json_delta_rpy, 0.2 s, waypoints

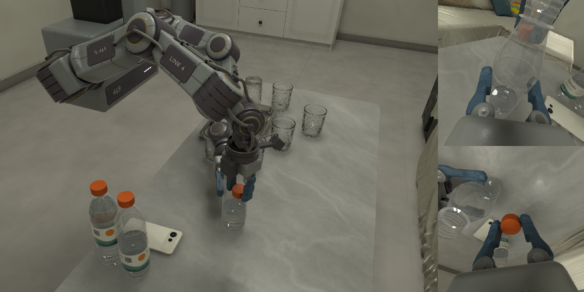R 495 -255 190, 1 0 -100, 89 -45 1, 30. L 467 -190 129, 54 -82 -21, -84 -55 -1, 60. Base. Camera 649 -804 701, -28 77 -58, 93 37 3

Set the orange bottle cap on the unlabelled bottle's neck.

{"right": {"position": {"x": -3.3, "y": 26.0, "z": 57.5}, "rotation": {"roll": 0.3, "pitch": 0.4, "yaw": -2.8}, "grip": 0.00}, "left": {"position": {"x": 4.0, "y": -6.0, "z": -2.1}, "rotation": {"roll": 0.1, "pitch": 0.1, "yaw": 0.1}, "grip": 0.75}, "base": {"forward": -0.1, "left": 0.1, "turn_left": 0.0}}
